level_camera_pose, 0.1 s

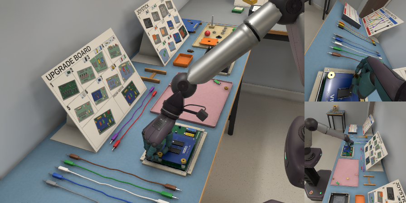R 6 665 651, 1 100 1, -76 2 -65, 6, tips 17 32 106, 18 62 107, 7 44 74, -10 41 66, -21 39 60. Base. Camera 693, -2 57 82, 100 3 0
R501666413501600501424502435006t500500500i500500500m500500500r500500500l500500500 B500500500

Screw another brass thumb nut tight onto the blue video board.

R501666413500600500475500403005t500497500i500495500l501500499
